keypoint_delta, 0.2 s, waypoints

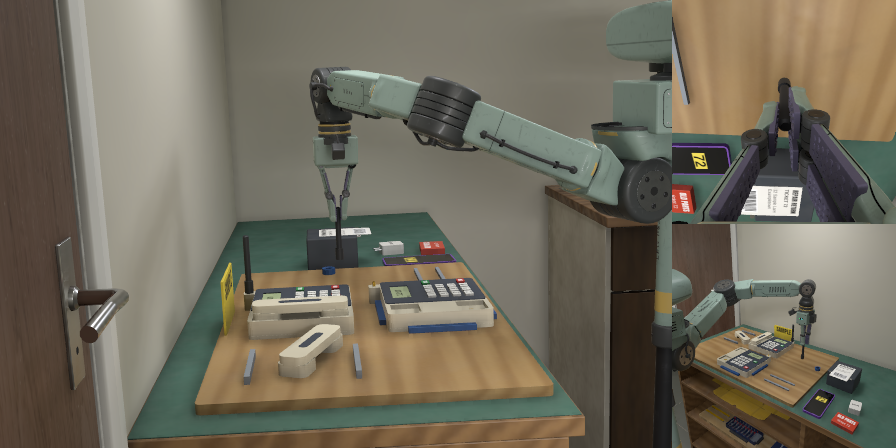R -10 278 1659, -1 100 0, -100 -1 -7, 7. Base. Camera 436, -1 18 98, 100 5 0

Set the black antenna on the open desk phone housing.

R520499443496500499511500499 B500500500
